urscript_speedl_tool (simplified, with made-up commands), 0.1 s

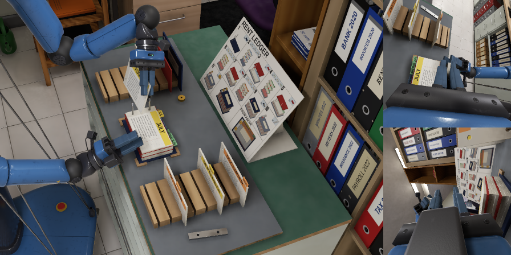R -113 1178 974, 87 -40 28, 38 92 10, 28. L -83 1057 1061, 3 67 -74, -89 -33 -32, 9. Base. Camera 1309, 4 75 66, 100 -5 0

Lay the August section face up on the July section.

right: speedl(in_tool([-0.048, -0.103, -0.067, 0.66, -0.11, -0.02]), a=5)
right: rq_move(179)
left: speedl(in_tool([0.109, 0.070, 0.150, -0.54, 0.09, -0.44]), a=5)
left: rq_move(255)
set_base([0.000, 0.000, 0.00])
